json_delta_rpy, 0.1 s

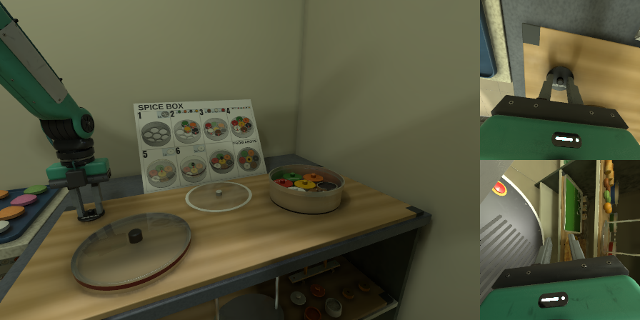R 51 96 519, 22 81 -55, 29 48 83, 34. L 256 748 852, -1 -1 -100, 66 -75 0, 28. Base. Camera -72 239 1127, 89 32 -31, 34 -94 -2

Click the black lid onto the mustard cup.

{}
